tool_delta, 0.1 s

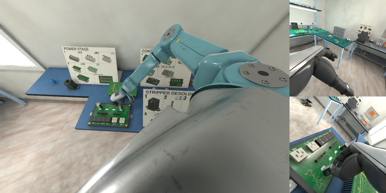R -178 591 332, 0 100 0, -100 0 -5, 13, tips 15 33 123, 21 60 124, 4 62 124. L -479 263 1, -60 64 47, 62 0 79, 96, tips 15 12 123, 21 -106 124, 4 -106 125. Base. Head -44 56. Camera 1448, 0 83 56, 100 0 0

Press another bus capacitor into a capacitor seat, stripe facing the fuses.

R499498492500500500494t501503499i500502500m501504500 L501501502500500500500 B500500500
